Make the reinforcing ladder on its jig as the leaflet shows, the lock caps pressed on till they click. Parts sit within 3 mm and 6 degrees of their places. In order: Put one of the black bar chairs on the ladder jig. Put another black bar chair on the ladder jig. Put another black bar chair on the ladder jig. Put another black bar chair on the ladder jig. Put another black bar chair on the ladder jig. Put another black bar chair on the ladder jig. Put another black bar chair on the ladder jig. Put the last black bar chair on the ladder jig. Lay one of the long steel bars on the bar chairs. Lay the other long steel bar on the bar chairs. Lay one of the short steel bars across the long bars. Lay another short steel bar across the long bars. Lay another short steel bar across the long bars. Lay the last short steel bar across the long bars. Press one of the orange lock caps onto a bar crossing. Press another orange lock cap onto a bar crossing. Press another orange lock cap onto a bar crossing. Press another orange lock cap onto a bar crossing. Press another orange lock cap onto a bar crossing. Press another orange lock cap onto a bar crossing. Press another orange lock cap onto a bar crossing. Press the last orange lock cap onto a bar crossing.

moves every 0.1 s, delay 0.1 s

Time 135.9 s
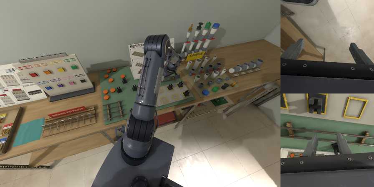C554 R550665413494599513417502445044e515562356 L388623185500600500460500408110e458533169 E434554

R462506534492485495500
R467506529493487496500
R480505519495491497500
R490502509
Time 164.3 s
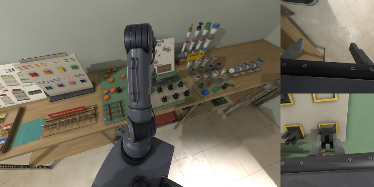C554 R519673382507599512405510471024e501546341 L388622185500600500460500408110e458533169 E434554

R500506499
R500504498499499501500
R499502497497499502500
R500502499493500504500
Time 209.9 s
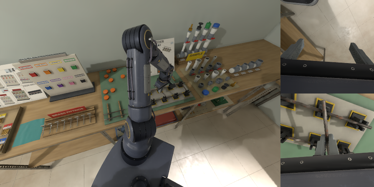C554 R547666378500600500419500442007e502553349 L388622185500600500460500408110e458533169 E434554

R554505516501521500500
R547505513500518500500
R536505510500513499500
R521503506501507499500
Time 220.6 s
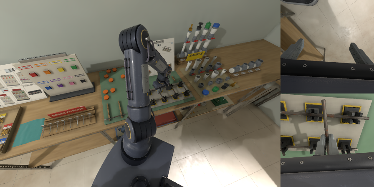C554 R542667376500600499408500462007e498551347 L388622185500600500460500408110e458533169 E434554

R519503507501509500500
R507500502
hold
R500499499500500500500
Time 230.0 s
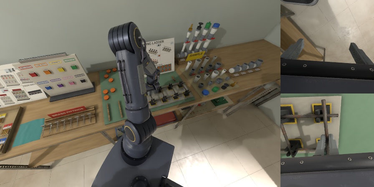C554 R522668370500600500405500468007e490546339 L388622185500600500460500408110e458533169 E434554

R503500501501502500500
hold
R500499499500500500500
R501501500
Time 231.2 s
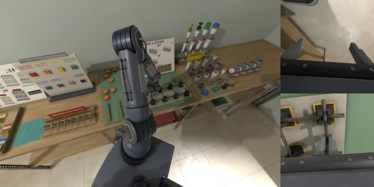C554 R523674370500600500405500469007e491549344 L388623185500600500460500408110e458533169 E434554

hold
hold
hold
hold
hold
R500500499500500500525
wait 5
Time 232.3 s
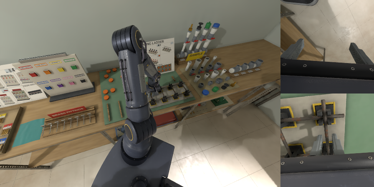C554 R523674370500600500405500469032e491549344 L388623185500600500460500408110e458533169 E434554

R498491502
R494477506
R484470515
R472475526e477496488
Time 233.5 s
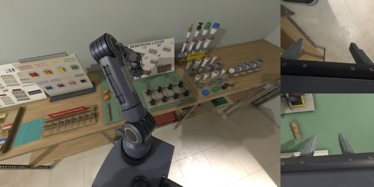C554 R488663404500600499404500470058e467560345 L388623185500600500460500408110e458533169 E434554

R459500540
R458499541e486533517
R459503541e489538519
R461509539e494543521
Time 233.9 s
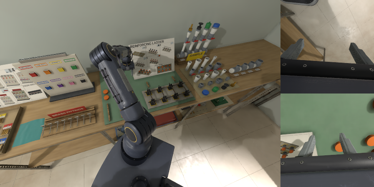C554 R470664420500600499404500470058e461574351 L388623185500600500460500408110e458533169 E434554

R469517531
R479525520
R491523510
R498512504
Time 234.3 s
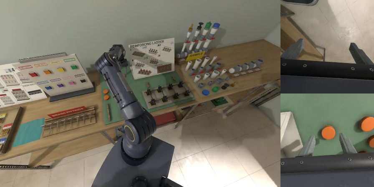C554 R459672431500600499404500470058e461588358 L389622185500600500460500408110e459533168 E434554

hold
R500498499
hold
R501503499
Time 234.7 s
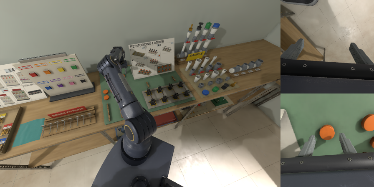C554 R458673432500600500405500470058e461589358 L389622185500600500460500408110e459533169 E434554

R501509499
R501515499
R501517499
R501516499
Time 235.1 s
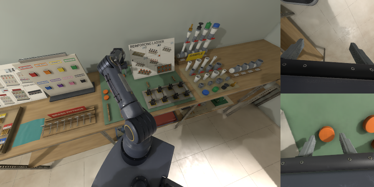C554 R458678432500600500405500470058e461592359 L388622185500600500460500408110e459533169 E434554

R501511499
R501507499
hold
hold
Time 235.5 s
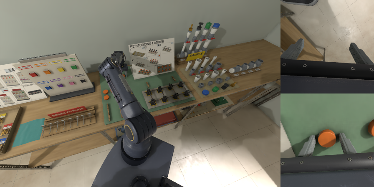C554 R459683432500600500404500470058e461594360 L389622185500600500460500408110e459533168 E434554

hold
R500499499501500500460
R500499499501500500460
R500499499500500500460
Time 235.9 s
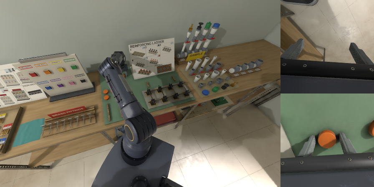C554 R459683432500600500404500470054e461593359 L389622185500600500460500408110e459533168 E434554

R501499500500500500460
R501499500500500500460
hold
R500490499
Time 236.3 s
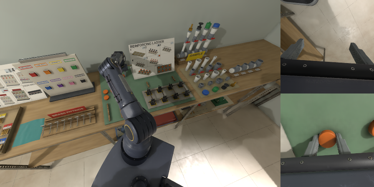C554 R459683432500600500405500470040e461594360 L389622185500600500460500408110e459533168 E434554

R500473499
R502456499
R504445498e502472491
R512446496e504471491
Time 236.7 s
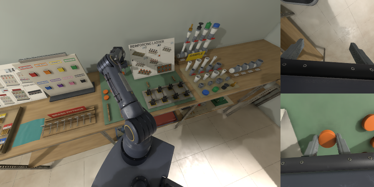C554 R459668432500600501405500470040e462585357 L389622185500600500460500408110e459533168 E434554

R527452493e509469491
R542467490e514470493
R552483488e517475495
R557494487e518481498
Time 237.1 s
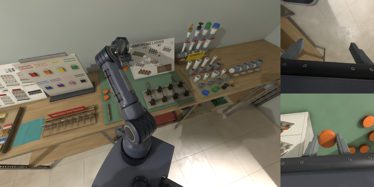C554 R474653429500600501405500470040e467572354 L389622185500600500460500408110e459533169 E434554

R558499486e519485500
R558499487e520487501
R557499487e522489503
R559499486e523492504
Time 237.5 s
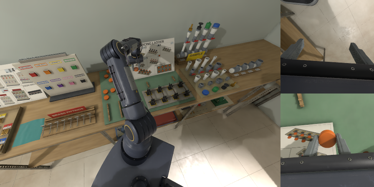C554 R498654424500600500405500470040e476567354 L388623185500600500460500408110e458533169 E434554

R557499486
R558499486
R558498487
R558499487
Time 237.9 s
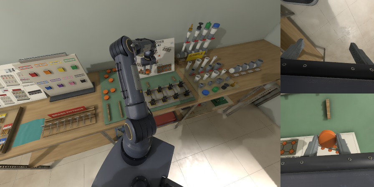C554 R522653419500600500405500470040e486564356 L388623185500600500460500408110e458533169 E434554

R558499486e526503507
R557499486e526506508
R559499486
R558499487
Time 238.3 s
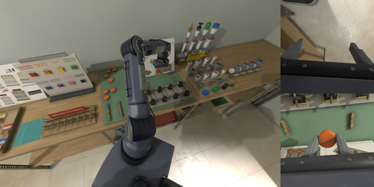C554 R546653414500600500405500470040e498566359 L388623185500600500460500408110e458533169 E434554

R559499486
R558501486
R557505486
R555513487e535524508
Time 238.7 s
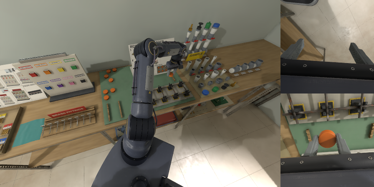C554 R570654409500600500405500470040e512571362 L388623185500600500460500408110e458533169 E434554

R552522488
R544528490
R533526492
R521520494
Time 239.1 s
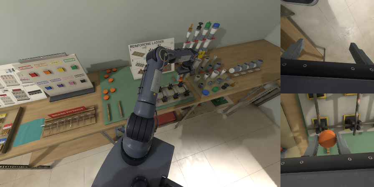C554 R588665405500600500405500470040e526583364 L388622185500600500460500408110e458533169 E434554

hold
R501501499
hold
hold
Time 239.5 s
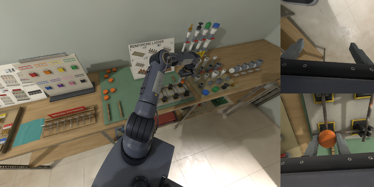C554 R590667405500600500405500470040e527584365 L388622185500600500460500408110e458533169 E434554

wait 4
R499502499498500500500
R500505499497500499500
R500507499
R500506499
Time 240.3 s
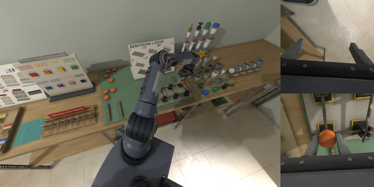C554 R590669405501600498405500470040e527587365 L388622185500600500460500408110e458533169 E434554

R500506499
R500506499
R500506499
hold
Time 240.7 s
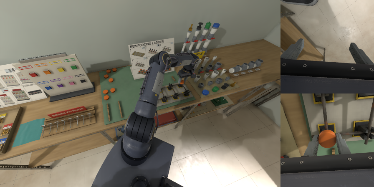C554 R591670405501600498405500470040e528587366 L388623185500600500460500408110e458533169 E434554

hold
R499502499
R499500499499500500518
hold
hold
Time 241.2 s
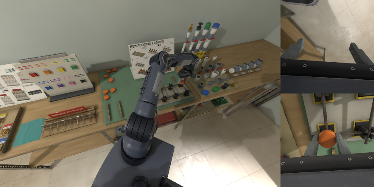C554 R590670405501600498405500470040e528587365 L388622185500600500460500408110e458533169 E434554

hold
hold
R500499499
R499496499
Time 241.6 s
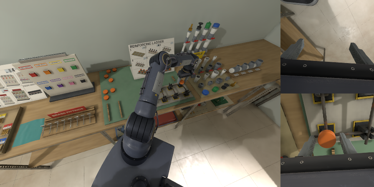C554 R590671405501600497405500470058e528587365 L388622185500600500460500408110e458533169 E434554

R494484498500502500500
R486472498500504500500
R469476497501506500500e471474498
R452488495500508500500e459473498
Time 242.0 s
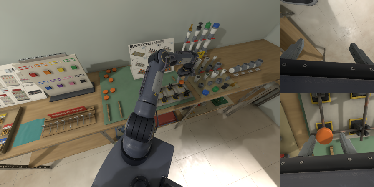C554 R586664404501600498404500474058e522580364 L388622185500600500460500408110e458533169 E434554

R441497494500509500500e454473496
R441498494500509500500e456474492
R443499494500508500500e459477490
R442499494500508500500e461478488
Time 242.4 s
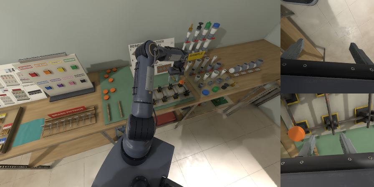C554 R564662402501600498401500486058e504569361 L388622185500600500460500408110e458533169 E434554

R441500494500508500500e463480486
R442500494500509501500e465483485
R443499494500509501500e466485484
R442499494500508500500e466486482
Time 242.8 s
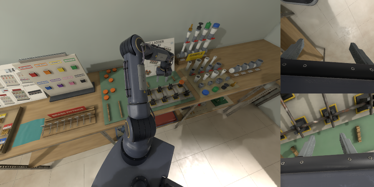C554 R540662400500600498400500498058e489562355 L388623185500600500460500408110e458532169 E434554

R442499494500508500500e466489481
R443499494500508500500
R442499494500508500500
R442500494500508500500
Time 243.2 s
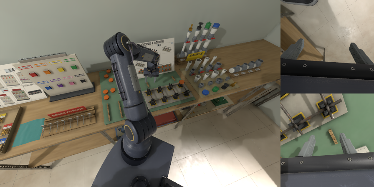C554 R516662397501600499400501510058e475557346 L388622185500600500460500408110e458533169 E434554

R443500495500509501500
R443500495500509501500e468501481
R442499494500508500500e466503479
R442499494500508500500e467504478
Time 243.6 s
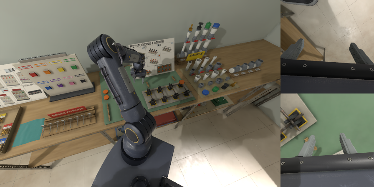C554 R492662395500600499403501522058e462557338 L388622185500600500460500408110e458533169 E434554

R443499494501508500500e470505479
R442500495501509501500e471507479
R442500495500508501500e473510480
R444502494500508500500
